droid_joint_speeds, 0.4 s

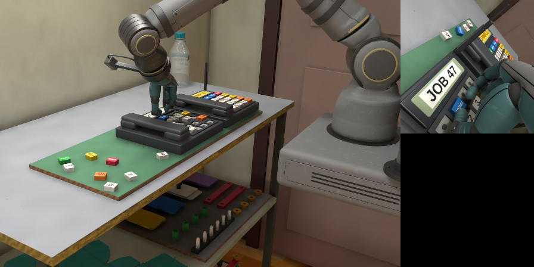R joints -22 42 23 83 -42 88 144, 449 186 758, 0 0 -100, 3 -100 0, 9, tips 14 24 90, 15 53 91, 5 38 52. Torso joints 383. Base. Camera -121 992 1094, 47 -80 -36, -85 -52 4

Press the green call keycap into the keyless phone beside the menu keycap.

[-0.25, 0.10, 0.09, -0.21, -0.37, -0.17, -0.59, 0.83, 0.000, -0.003, 0.001, -0.002, 0.011, 0.002, 0.000, -0.004, 0.020, 0.001, 0.000, 0.000, 0.000]
